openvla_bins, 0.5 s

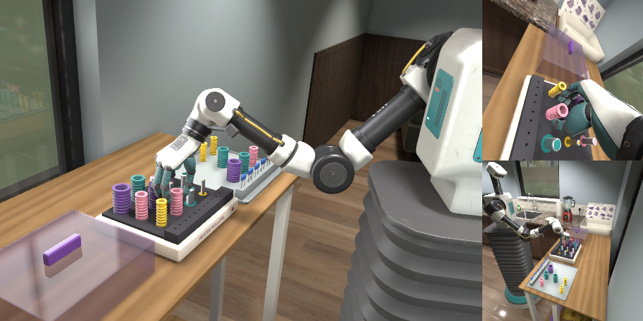R -153 77 1039, -8 91 40, -74 22 -64, 37, tips 15 21 124, 24 73 126, 6 73 125, -10 41 62, -22 40 56. Base. Camera 601, 7 -91 -40

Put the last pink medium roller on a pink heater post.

132 98 117 128 128 128 100 128 128 128 128 128 128 128 128 128 128 128 130 129 127 130 128 128 128
